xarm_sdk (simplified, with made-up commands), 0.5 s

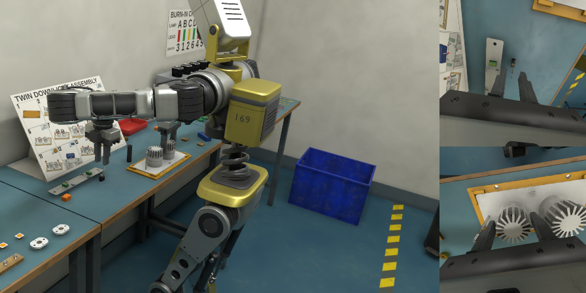R 309 -177 59, 1 0 -100, -7 100 0, 67. L 397 114 80, 0 0 -100, -100 6 0, 24. Base. Camera -421 1150 713, 33 -86 -38, -90 -41 13
right.set_servo_cartesian([309.0, -176.7, 58.7, 180.0, 0.3, -176.0])
right.set_gripper_position(517)
left.set_servo_cartesian([396.6, 114.2, 79.6, -179.9, 0.3, -93.5])
left.set_gripper_position(188)
base.move(0.0, 0.0, 0.0)

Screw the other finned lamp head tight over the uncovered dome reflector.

right.set_servo_cartesian([309.0, -176.1, 58.7, 180.0, 0.4, -141.0])
right.set_gripper_position(241)
left.set_servo_cartesian([396.5, 114.1, 79.3, -179.9, 0.3, -93.5])
base.move(-0.1, 0.0, 0.0)
